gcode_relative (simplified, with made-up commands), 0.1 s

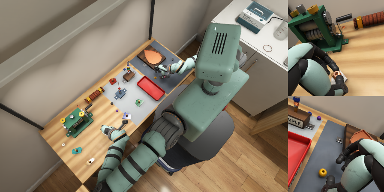R 343 -124 852, 8 36 -93, 97 -22 0, 17, tips 14 19 90, 14 60 91, 6 37 62. L 292 346 887, 20 -30 -93, -84 -54 -1, 3, tips 15 -26 90, 15 -48 92, 6 -37 59. Base. Camera -21 432 1970, 26 -31 -91, -71 -70 3

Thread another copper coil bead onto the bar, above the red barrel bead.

T2 G91 G1 X16.8 Y-9.6 Z10.4 A-0.1 B-0.1 C-1.1 S0.9
